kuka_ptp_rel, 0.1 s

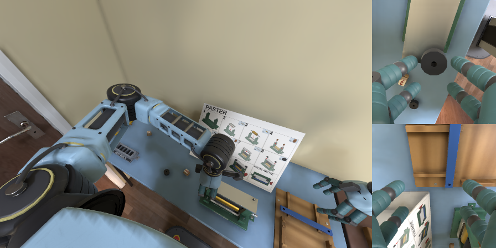R joints 73 73 -81 101 96 -77 -155, 456 -325 142, 0 24 -97, -100 0 0, 66, tips 19 -41 131, 19 41 131, -19 41 131, -19 -41 131. L joints 88 31 -99 128 -98 84 -68, 313 51 148, 0 0 -100, -96 -26 0, 38, tips 19 27 131, 19 -27 131, -19 -25 131, -19 25 131. Torso joints 714. Base. Camera 125 38 637, 62 34 -71, 48 -88 0

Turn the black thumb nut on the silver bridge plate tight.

R: PTP_REL {A1 0.04, A2 0.01, A3 0.03, A4 0.03, A5 0.01, A6 -0.06, A7 0.04}
R: GRIP(66.5)
L: PTP_REL {A1 -0.43, A2 -0.52, A3 0.38, A4 0.19, A5 -0.22, A6 0.41, A7 13.46}
L: GRIP(36.7)
